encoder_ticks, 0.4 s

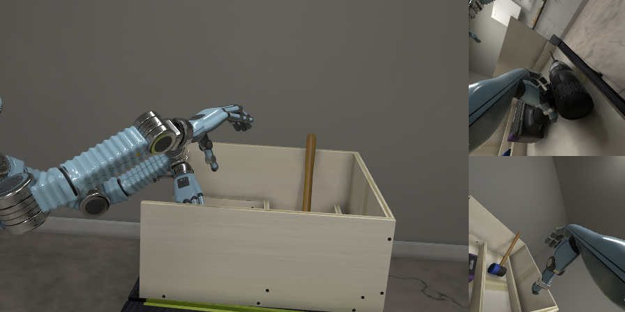R joints 117 53 -61 58 123 -37 -42, 790 7 385, 50 32 -81, 39 75 54, 108, tips 16 23 126, 25 156 127, 6 155 128, -11 156 123, -28 155 104. L joints 68 42 17 64 73 -103 -84, 695 261 58, 35 4 -94, -12 99 -1, 68, tips 17 -51 128, 31 -130 130, 6 -142 127, -11 -142 122, -28 -145 106. Torso joints 171. Camera 844 -1380 766, -2 96 -28, 100 4 6
3381,2655,1354,2708,3452,1622,1574,108,16,23,126,25,156,127,6,155,128,-11,156,123,-28,155,104,2819,2527,2238,2777,2876,879,1093,68,17,-51,128,31,-130,130,6,-142,127,-11,-142,122,-28,-145,106,171

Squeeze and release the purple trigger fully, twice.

3381,2657,1354,2709,3451,1622,1576,108,16,22,126,25,156,127,6,156,128,-11,156,123,-28,156,104,2817,2526,2237,2781,2876,877,1094,50,19,-62,127,32,-118,130,6,-141,127,-11,-142,123,-28,-144,106,171
